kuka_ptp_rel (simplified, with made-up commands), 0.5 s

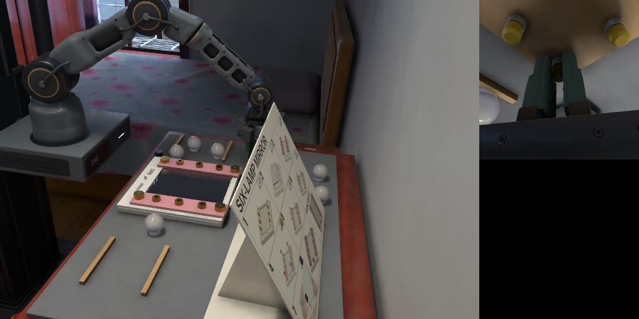R joints -11 50 80 0 51 131, 594 105 43, -1 0 -100, 87 -50 0, 11. Torso joints 440. Base. Camera 716 -966 599, -13 87 -47, 98 18 6

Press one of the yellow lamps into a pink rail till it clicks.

PTP_REL {A1 6.64, A2 -12.31, A3 14.84, A4 0.09, A5 -2.33, A6 -13.99}
GRIP(6.3)
